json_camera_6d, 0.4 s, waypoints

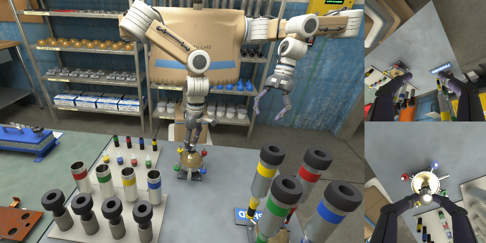R 39 85 743, -3 84 54, -52 45 -73, 23, tips 0 -19 145, 0 20 146. L 317 -25 722, -24 93 27, 79 34 -51, 54, tips 0 36 146, 0 -35 147. Base. Camera 1357, 3 -84 -54
{"right": {"position": [0.039, 0.085, 0.743], "rotation": [0.854, 0.302, -0.424, -0.520, 0.449, -0.727], "gripper": 0.023, "thumb": [0.000, -0.019, 0.145], "index": [0.000, 0.020, 0.146]}, "left": {"position": [0.317, -0.025, 0.722], "rotation": [0.564, -0.091, 0.821, 0.791, 0.344, -0.505], "gripper": 0.054, "thumb": [0.000, 0.036, 0.146], "index": [0.000, -0.035, 0.147]}, "base": [0.000, 0.000, 0.000]}

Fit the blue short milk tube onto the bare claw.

{"right": {"position": [0.039, 0.085, 0.743], "rotation": [0.254, 0.529, -0.810, -0.967, 0.117, -0.228], "gripper": 0.008, "thumb": [0.000, 0.006, 0.133], "index": [0.000, -0.016, 0.127]}, "left": {"position": [0.317, -0.025, 0.722], "rotation": [0.564, -0.091, 0.821, 0.791, 0.344, -0.505], "gripper": 0.054, "thumb": [0.000, 0.036, 0.145], "index": [0.000, -0.036, 0.147]}, "base": [0.000, 0.000, 0.000]}
